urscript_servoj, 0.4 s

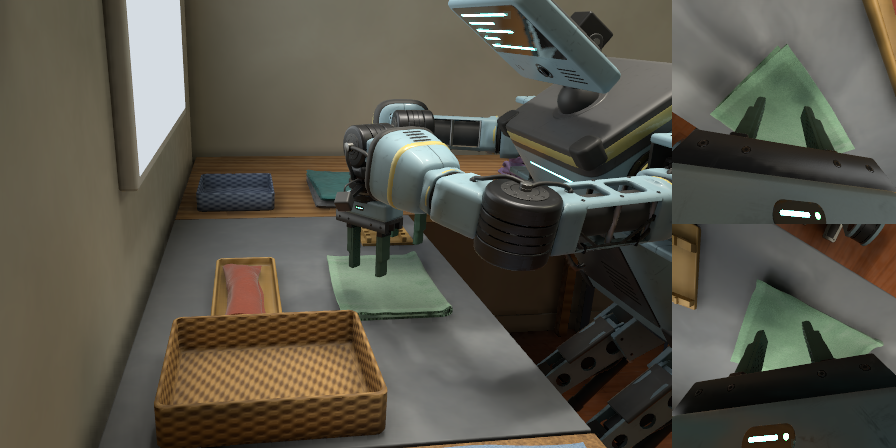R joints 123 26 -79 114 93 -100 51, 435 -70 80, 0 0 -100, -61 79 0, 50. L joints 123 21 -80 90 89 -100 -74, 540 74 76, -1 1 -100, 61 -80 -2, 51. Torso joints 282. Base. Camera 745 1046 472, -14 -94 -31, -99 14 2
servoj([2.1512, 0.4541, -1.3847, 1.9950, 1.6208, -1.7389, 0.8890]) # right
rq_move(140) # right
servoj([2.1548, 0.3682, -1.4003, 1.5774, 1.5561, -1.7485, -1.2835]) # left
rq_move(138) # left
set_torso([0.282])
set_base([0.000, 0.000, 0.0000])

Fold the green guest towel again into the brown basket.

servoj([2.1323, 0.2830, -1.4300, 1.9262, 1.5731, -1.6985, 1.5456]) # right
servoj([2.1454, 0.1648, -1.4390, 1.3425, 1.5070, -1.7015, -1.8777]) # left
set_torso([0.284])
